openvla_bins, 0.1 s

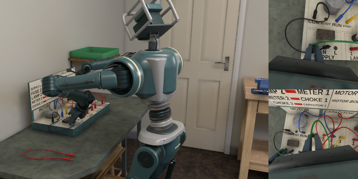R -407 33 1800, -51 83 23, 0 -27 96, 11. L -362 187 1634, -53 70 48, 46 -24 85, 11. Base. Camera 701, 1 -96 -27

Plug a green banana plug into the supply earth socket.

128 128 128 128 128 128 0 128 128 128 128 128 128 61 128 128 128
